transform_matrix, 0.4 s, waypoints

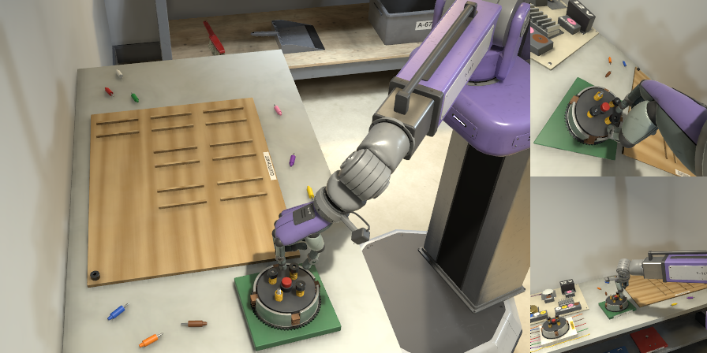R 618 255 953, -2 -1 -100, 92 -39 -1, 10, tips 14 26 122, 15 69 123, 7 33 77, -8 29 72, -18 31 64. Base. Camera 997 916 1847, -32 -67 -67, -90 43 0
matrix: 0.390 0.921 -0.019 0.618 0.921 -0.390 -0.009 0.255 -0.015 -0.014 -1.000 0.953; gripper: 0.010; thumb: 0.014 0.026 0.122; index: 0.015 0.069 0.123; middle: 0.007 0.033 0.077; ring: -0.008 0.029 0.072; little: -0.018 0.031 0.064
base: 0.000 0.000 0.000

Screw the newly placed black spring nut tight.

matrix: -0.518 0.855 -0.007 0.618 0.855 0.518 -0.003 0.255 0.001 -0.008 -1.000 0.954; gripper: 0.011; index: 0.015 0.070 0.123; middle: 0.006 0.034 0.084; ring: -0.009 0.031 0.077; little: -0.018 0.032 0.070
